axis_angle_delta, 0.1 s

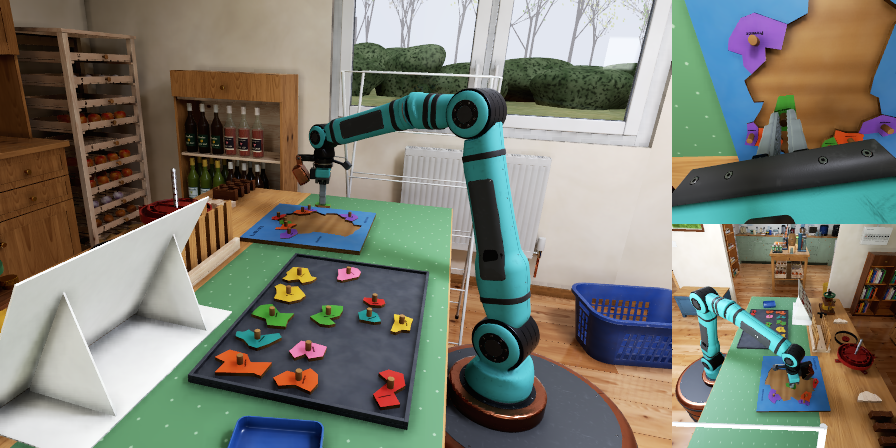R 651 -390 79, 0 0 -100, -14 99 0, 10. Camera 349 1089 527, 16 -93 -33, -98 -18 4

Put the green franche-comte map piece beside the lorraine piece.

position: 2.1 -2.8 -0.6; rotation: -0.03 0.00 -1.00 8.0; gripper: 0.0
